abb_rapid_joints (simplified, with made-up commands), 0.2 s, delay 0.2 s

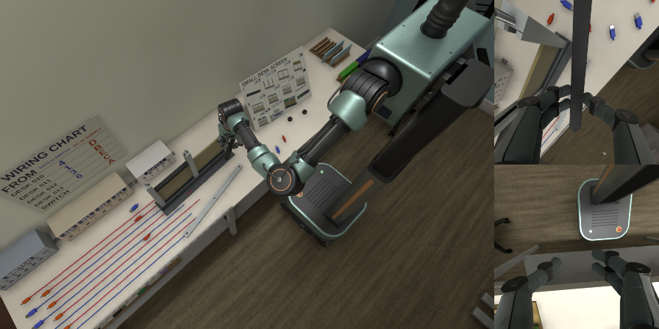R joints -49 9 120 9 -74 -85, 130 -256 84, -5 4 -100, 2 100 4, 45, tips 0 -31 145, 12 30 146, -12 30 146. L joints -8 56 107 52 -91 46, 394 462 253, 3 5 -100, -85 -52 -5, 13, tips 0 16 145, 12 -14 147, -12 -14 146. Torso joints 878. Base. Camera -81 812 1271, 32 -30 -90, -69 -73 0
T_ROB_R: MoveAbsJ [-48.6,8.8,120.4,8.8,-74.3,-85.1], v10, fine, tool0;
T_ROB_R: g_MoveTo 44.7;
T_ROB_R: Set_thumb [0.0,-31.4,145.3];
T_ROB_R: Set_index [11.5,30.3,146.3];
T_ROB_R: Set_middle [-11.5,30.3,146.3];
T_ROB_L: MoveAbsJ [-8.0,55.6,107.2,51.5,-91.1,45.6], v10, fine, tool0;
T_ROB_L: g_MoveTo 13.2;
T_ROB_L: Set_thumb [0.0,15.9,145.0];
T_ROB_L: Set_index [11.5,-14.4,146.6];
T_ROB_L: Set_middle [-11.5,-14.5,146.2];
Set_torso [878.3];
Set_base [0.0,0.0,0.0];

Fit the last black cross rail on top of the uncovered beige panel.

T_ROB_R: g_MoveTo 44.9;
T_ROB_R: Set_thumb [0.0,-31.7,145.3];
T_ROB_R: Set_index [11.5,30.6,146.3];
T_ROB_R: Set_middle [-11.5,30.6,146.3];
T_ROB_L: MoveAbsJ [-0.2,61.2,98.3,58.2,-92.3,20.4], v300, fine, tool0;
T_ROB_L: g_MoveTo 0.4;
T_ROB_L: Set_thumb [0.0,-0.3,138.4];
T_ROB_L: Set_index [11.5,-1.7,141.9];
T_ROB_L: Set_middle [-11.5,-2.6,141.3];
Set_base [0.0,-0.2,0.0];
